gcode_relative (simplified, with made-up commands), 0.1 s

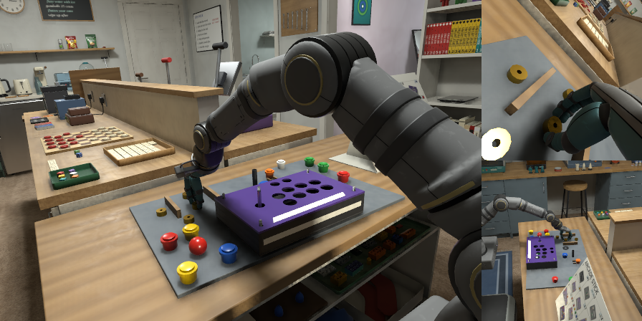R 660 71 25, 0 0 -100, 100 -1 0, 23, tips 13 21 104, 20 57 105, 6 58 105. Base. Camera -5 317 358, 82 -47 -31, -51 -86 -6

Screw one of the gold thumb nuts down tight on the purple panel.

G91 G1 X0.0 Y0.0 Z0.0 A0.0 B0.0 C0.0 S17.0
M100 (thumb) 0.0 3.4 -0.1
M100 (index) 0.0 -1.8 -0.3
M100 (middle) 0.0 -1.8 -0.2
